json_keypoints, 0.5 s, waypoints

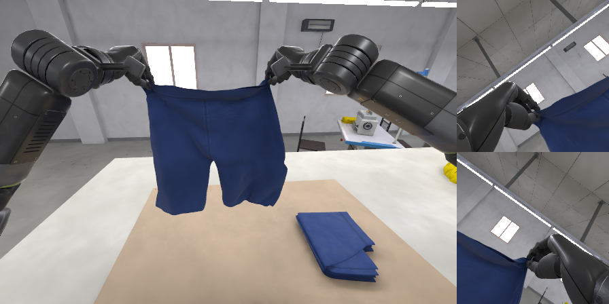R 606 -168 695, 79 15 -59, 58 11 81, 0, tips 18 47 123, 23 61 126, 6 43 124, -12 47 122, -28 49 109. L 606 178 692, 79 -13 -60, -60 10 -80, 0, tips 16 -38 125, 22 -51 126, 3 -47 125, -12 -47 122, -28 -49 109. Base. Head -4 25. Camera 85 -7 718, 90 -6 -43, -7 -100 0
{"right": {"points": [511.0, -186.1, 765.9, 600.4, -168.9, 687.1, 612.0, -166.8, 703.2], "thumb": [17.7, 47.4, 122.9], "index": [23.3, 60.9, 126.1], "middle": [6.4, 42.8, 123.7], "ring": [-12.4, 47.3, 122.0], "little": [-27.7, 48.8, 109.3]}, "left": {"points": [511.1, 194.2, 764.3, 599.5, 179.4, 684.0, 611.5, 177.5, 699.9], "thumb": [15.9, -38.4, 124.8], "index": [22.4, -51.0, 125.9], "middle": [2.6, -46.5, 124.7], "ring": [-12.3, -46.9, 121.8], "little": [-28.0, -49.2, 109.4]}, "base": [0.0, 0.0, 0.000], "head": [-0.069, 0.437]}

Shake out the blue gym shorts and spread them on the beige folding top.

{"right": {"points": [509.6, -186.1, 747.4, 596.3, -169.6, 665.5, 608.5, -167.4, 681.4], "thumb": [19.5, 74.0, 108.1], "index": [20.2, 41.2, 118.4], "middle": [4.5, 38.3, 120.7], "little": [-27.5, 49.6, 109.3]}, "left": {"points": [509.2, 194.9, 745.0, 595.7, 180.6, 662.5, 608.0, 178.6, 678.2], "thumb": [19.1, -72.1, 107.9], "index": [18.4, -30.6, 116.2], "middle": [4.9, -38.8, 120.0], "ring": [-12.3, -47.3, 121.8], "little": [-27.9, -50.0, 109.4]}, "base": [-0.1, 0.0, 0.000]}
